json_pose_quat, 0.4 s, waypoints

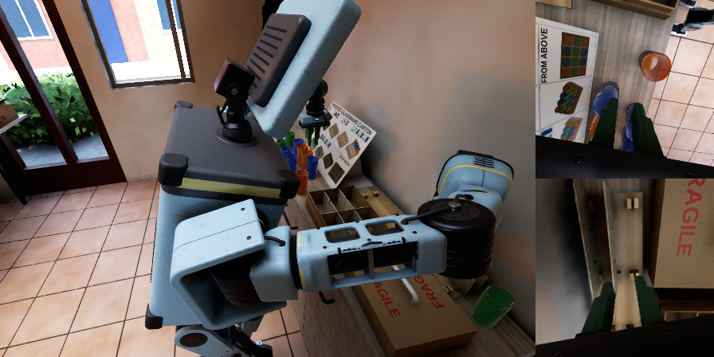R 603 -125 150, 1 0 -100, -98 -21 -1, 26. L 405 371 218, 0 0 -100, -100 3 0, 18. Base. Camera 33 -536 689, 16 82 -56, 98 -21 -3
{"right": {"position": [0.603, -0.125, 0.150], "rotation": [0.003, -0.777, 0.630, -0.001], "gripper": 0.026}, "left": {"position": [0.405, 0.371, 0.218], "rotation": [0.001, 0.697, -0.717, 0.001], "gripper": 0.018}, "base": [0.000, 0.000, 0.000]}

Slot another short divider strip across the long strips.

{"right": {"position": [0.625, -0.155, 0.151], "rotation": [0.003, -0.720, 0.694, -0.003]}, "left": {"position": [0.405, 0.371, 0.217]}}
